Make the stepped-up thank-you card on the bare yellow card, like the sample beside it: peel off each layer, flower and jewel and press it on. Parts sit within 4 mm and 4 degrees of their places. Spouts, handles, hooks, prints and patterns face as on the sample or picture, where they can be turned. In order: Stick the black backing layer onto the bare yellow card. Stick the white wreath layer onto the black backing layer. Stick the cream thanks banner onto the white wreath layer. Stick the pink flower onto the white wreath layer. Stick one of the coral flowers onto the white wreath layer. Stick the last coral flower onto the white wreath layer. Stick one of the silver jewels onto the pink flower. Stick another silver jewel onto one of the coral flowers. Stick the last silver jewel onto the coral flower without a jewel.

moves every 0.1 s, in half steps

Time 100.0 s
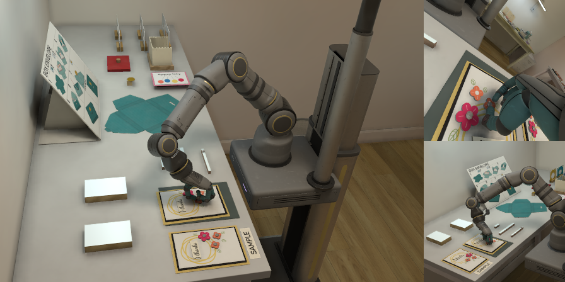C535 R512722487500600500599500483006t515526591i515551592m505537558e528644547

R495482503501500504500i500501500
R487484505502500510500i500502500m500500502
R481494506503500514500m500499503
R481504506503500512500m500500504
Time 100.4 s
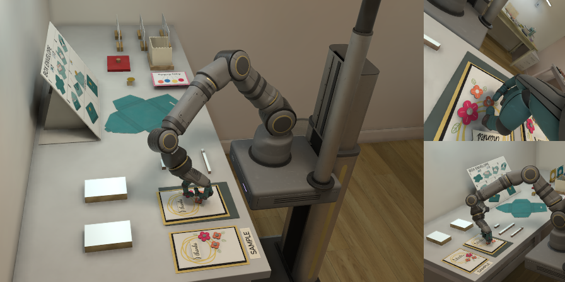C535 R510719488494600501598506483006t515526591i515553592m505536560e530643547

R487510505502500508500m500500503
R495514503
R498512500
hold
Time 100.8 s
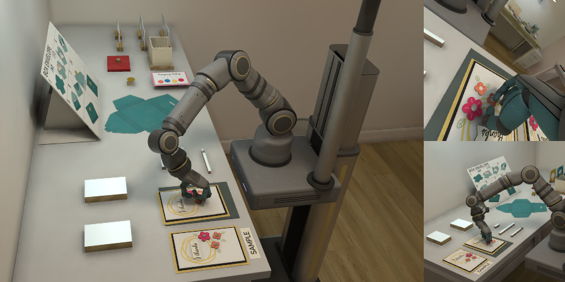C535 R509721488492600502598508483006t515526591i515552590m505537562e530643547

hold
hold
R497494505t500499500i499503502
R499484513
R502478543500502500500i499503502
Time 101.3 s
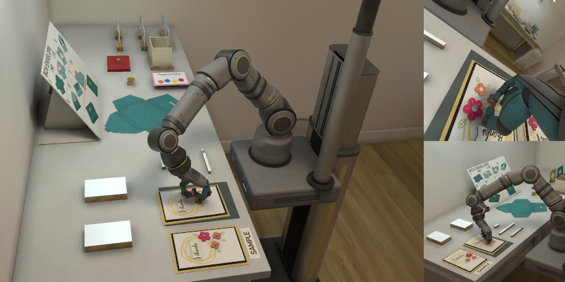C535 R509720489492600502598508483008t515525591i515554592m505537562e530642547

R507478576500504498500i500501500
R509480603499504496500i500500499
R512484614499502494500i500499499
R511488619499502494500
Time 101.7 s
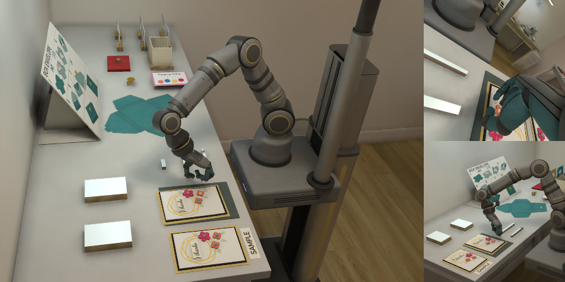C535 R510716507494600501598506481008t515525591i515554592m505537562e538635555

R511492619499504494500
R511498619501504494500
R511504619501504494500
R511510619501502494500
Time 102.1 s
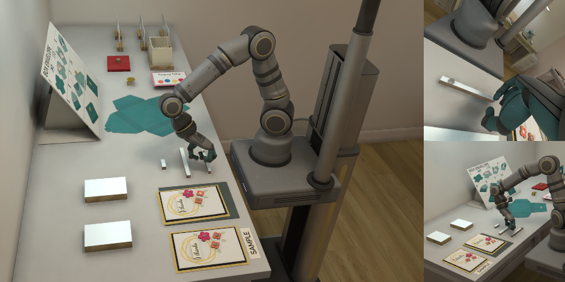C535 R513716529497600500598503478008t515525591i515554591m505537562e547630561

R510512613501502494500
R509514590
R505518565499502496500
R502518534
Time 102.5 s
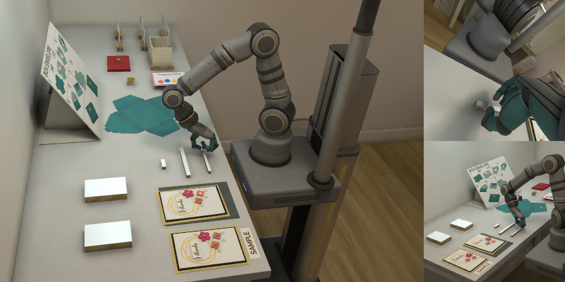C535 R514719544500600499597500477008t515525591i515554591m505537562e551629564

R499518515
R499512502
hold
R500500500
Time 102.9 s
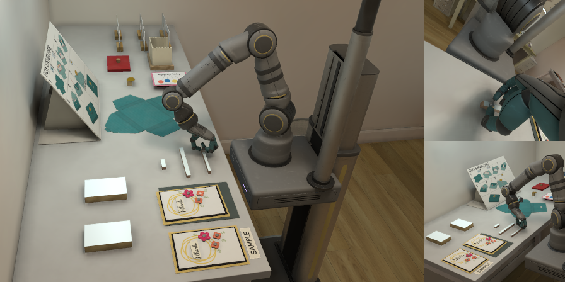C535 R514721545500600499597500477008t515525591i515554591m505537562e549629565

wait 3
Rt500502500i500497500
Rt500504500i501495500
Rt500504500
Ri501495500
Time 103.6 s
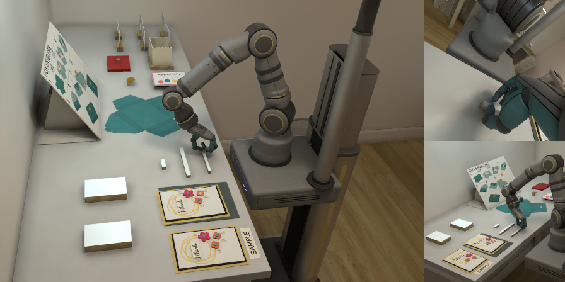C535 R515721545500600499597500477004t515527591i515550592m505537562e550629565

Rt500502500i500495500
Ri500495500
Rt500503500i500497500
Rt500500499i500499499
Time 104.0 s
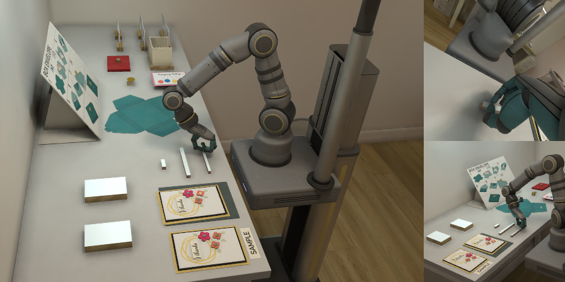C535 R515721545500600499597500477000t515529591i515547593m506537562e550629565

Rt500501498i500498498m500500499
Rm500500497
Rt500503499i500497499
Rm500500497
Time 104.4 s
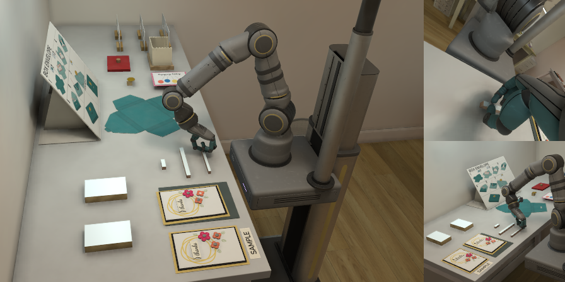C535 R515721545500600499597500477001t515529590i515547592m506537560e550629565

hold
Ri501497499
hold
hold
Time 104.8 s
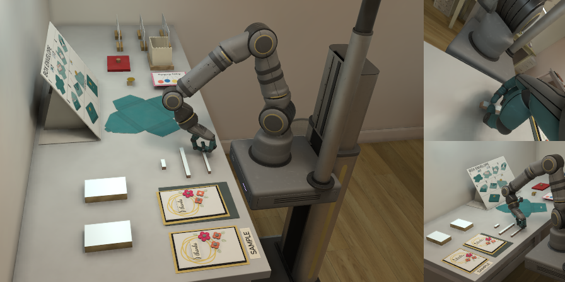C535 R515721545500600499597500477000t515529591i516547592m506537558e550629565

hold
R498496500
R499486496
R499476486
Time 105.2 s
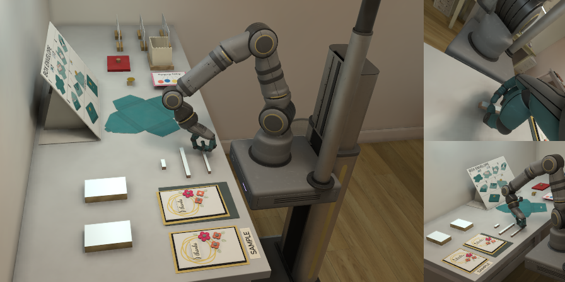C535 R514720545500600500597500477000t514529591i516547592m506537558e550629564

R499474453500498500500
R497478417500496500500
R496484386
R495488374500496500500
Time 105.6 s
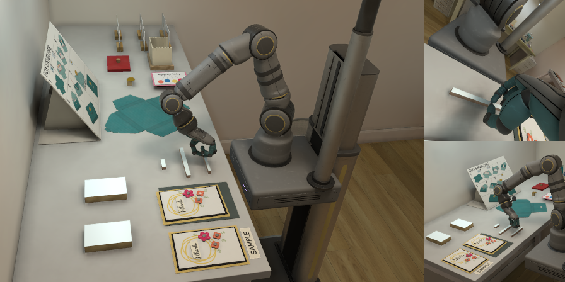C535 R514716529500600500598500479000t514529591i516547592m506537558e549629562

R496494369500496500500
R496502369500496500500
R497510373498496500500
R498514384498496500500
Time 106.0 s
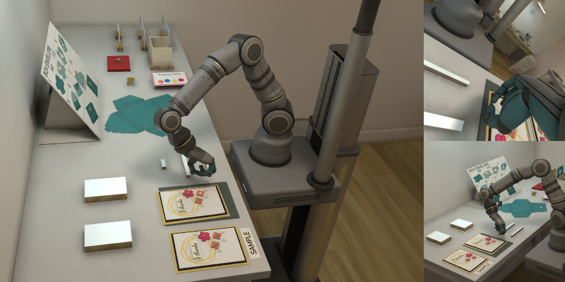C535 R514716508500600501598500481000t514529591i516547592m506537558e539634557

R498516412
R497516443
R496512474
R498506492
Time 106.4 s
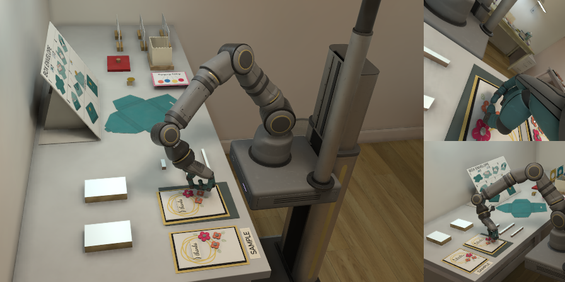C535 R513719495500600500598500483000t514529591i516547592m506537558e532639551

hold
hold
hold
R499506502
R499512504
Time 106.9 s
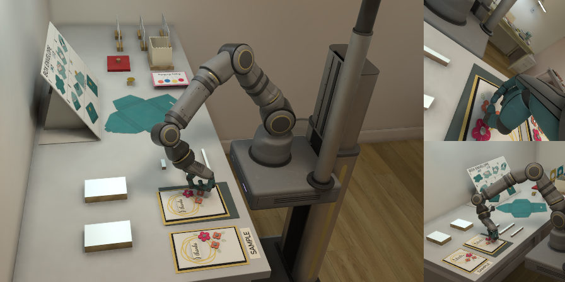C535 R513719495500600500598500483000t514529591i516547592m506537558e532640551

R499514504
R499512502
R499508502
hold
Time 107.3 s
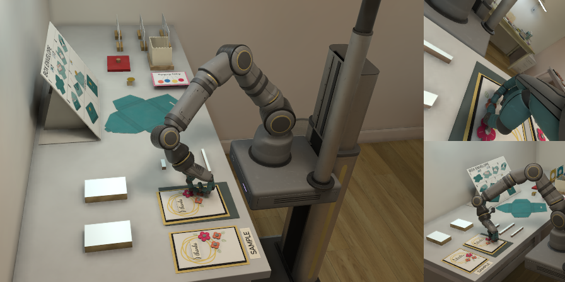C535 R513722496500600500598500483000t514529591i516547592m506537558e531640551

hold
Rt501502499i500498499
Rt500501500i500499500
Rt500499500i500501500
Rt500498500i500502500
Rt500497500i500503500
Rt500497500i500503500
R500500500t500497500i500504501
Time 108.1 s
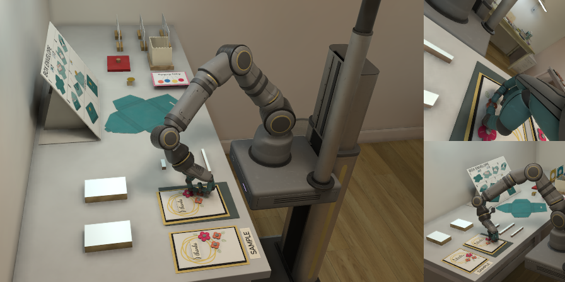C535 R513722496500600500598500483003t514527591i516548592m506537558e531640551

Rt500499500i499504501
Ri499504501
hold
R500498502i500503501
R500490502i500503501
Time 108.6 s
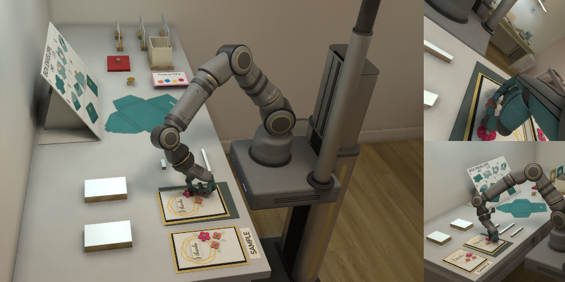C535 R513722496500600500598500483007t514525591i516552592m506537558e531640551

R498484500500500502500
R490482500501500506500m500500501
R482488502501500512500t500501500i499500499m500500502
R480498503501500514500i499499499m500500503
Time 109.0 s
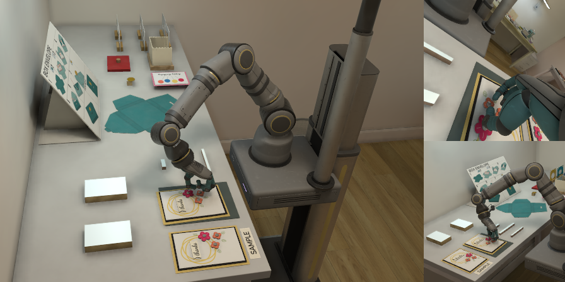C535 R511719496495600501598505483007t514526591i515554592m506537560e533639551

R484508504503500512500m500500503
R490514502
R494514501500500502500
R498510500
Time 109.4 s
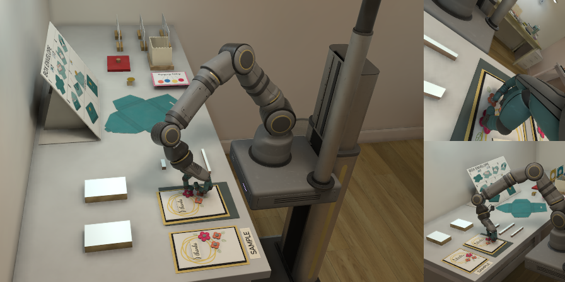C535 R510721496492600502598508483006t514526591i515553591m506537562e533639551

hold
hold
hold
R496490501t500493501i499508502
R494472501t499488500i498516502
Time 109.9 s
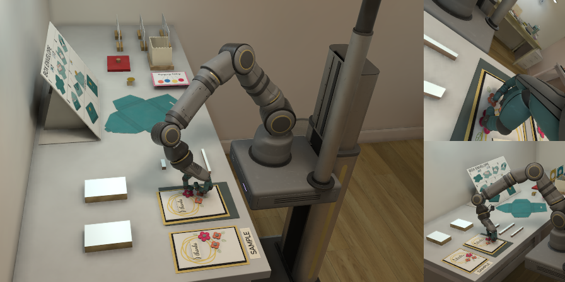C535 R509720496492600502598508483010t514524591i514556591m506537562e533639551

R491438504500500498500t499488501i498520501
R485408508499500496500t499490501i499510500
R470392511498500492500t499495499i499502499
R460396513497500488500i500497500
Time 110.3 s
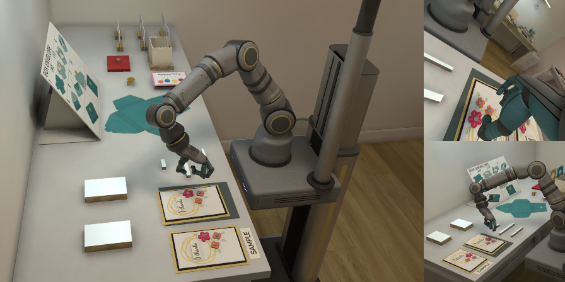C535 R506704497495600501598506483028t513512591i513569592m506537562e535637552

R462420513497500488500
R472446511500500490500i500499500
R485472508
R493488504
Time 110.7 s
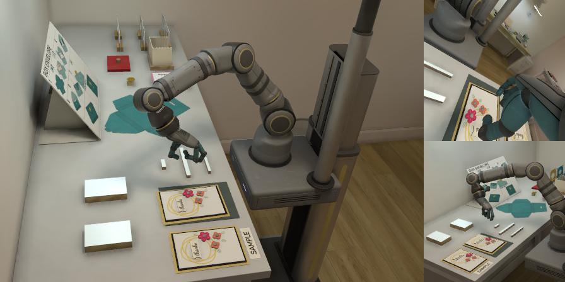C535 R502695499500600500598500483027t513512590i513567592m506537562e533639552

hold
hold
hold
hold
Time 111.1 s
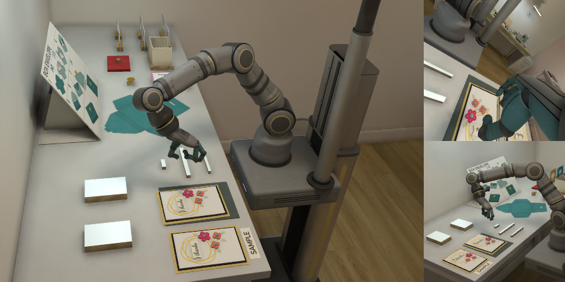C535 R502695499500600500598500483027t513512590i513567592m506537562e533639552

hold
hold
hold
hold
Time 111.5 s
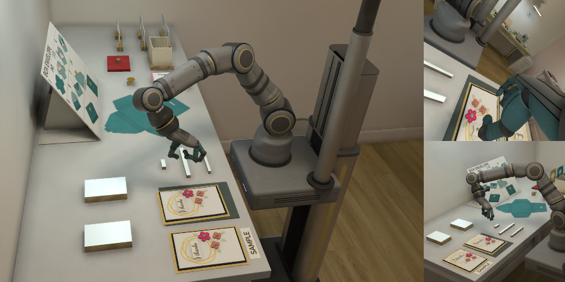C535 R502695499500600500598500483027t513512590i513567592m506537562e533639552

done
